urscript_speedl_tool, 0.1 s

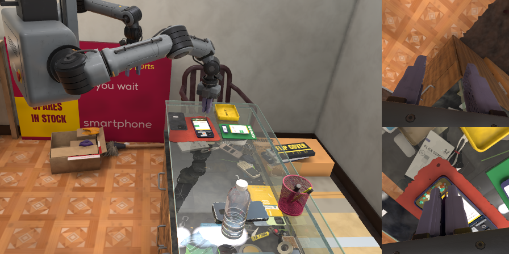R 136 703 1389, 1 100 0, 93 0 -38, 9. L -234 662 1649, 0 100 0, 83 0 56, 50. Base. Camera 1723, 5 50 87, 100 -9 0

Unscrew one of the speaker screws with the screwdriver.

speedl(in_tool([0.000, 0.000, 0.000, 0.00, 0.01, -2.23]), a=5) # right
rq_move(255) # right
speedl(in_tool([0.000, 0.000, 0.000, 0.00, 0.00, 0.00]), a=5) # left
rq_move(119) # left
set_base([0.000, 0.000, 0.00])
